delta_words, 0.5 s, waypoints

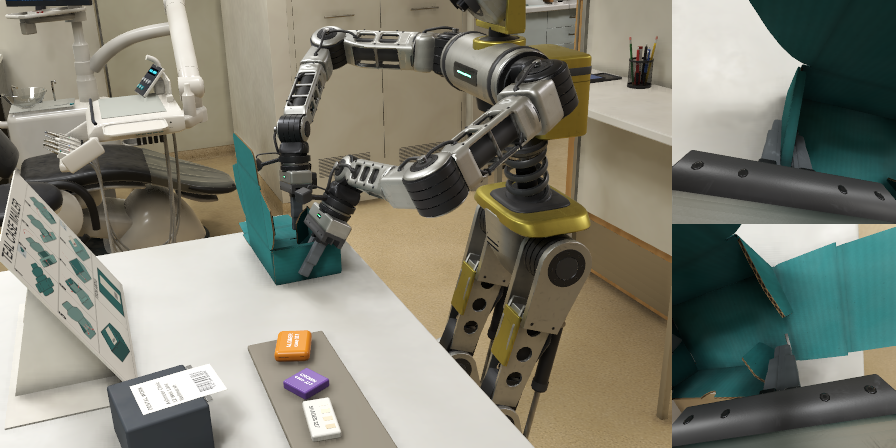R -118 617 1588, -2 97 -22, -30 21 93, 0. L -95 627 1378, -51 84 -18, -33 0 94, 9. Base. Camera 1502, -2 36 93, 100 5 0

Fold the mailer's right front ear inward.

R right 21 down 1 near 17 tipleft 1 open 1 L right 1 down 5 away 1 tipaway 0 close 9
